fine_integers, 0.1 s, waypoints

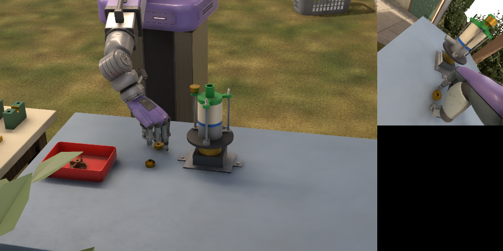R 542 254 818, 0 0 -100, 26 97 0, 19, tips 15 22 122, 15 74 123, 6 36 87, -9 31 78, -18 32 70. Base. Camera 1735 777 1561, -83 -30 -47, -33 94 -2
54179,25434,81810,-4092,-31131,-33,1866,1477,2151,12223,1478,7403,12324,638,3632,8715,-858,3126,7848,-1790,3226,7000,0,0,0

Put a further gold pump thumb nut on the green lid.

54184,25419,81765,-4086,-31133,-26,1747,1482,2256,12224,1471,7002,12340,639,3623,8714,-836,3086,7757,-1764,3233,7042,9,-14,1
